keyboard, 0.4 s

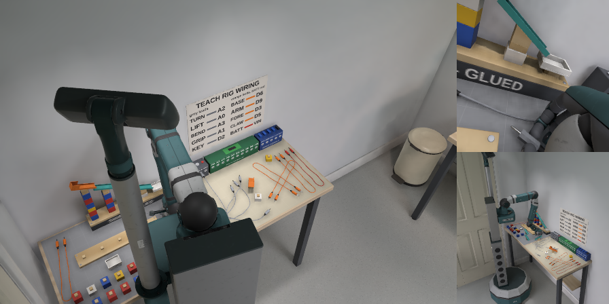R -261 1453 1035, -24 97 -3, -11 0 99, 2, tips 18 34 106, 19 58 108, 7 43 74. Base. Camera 1449, 1 71 70, 100 -1 0

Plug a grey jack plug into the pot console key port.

> r1 x2 thumb 2 11 -6 index 2 -9 -7 middle 0 0 -3
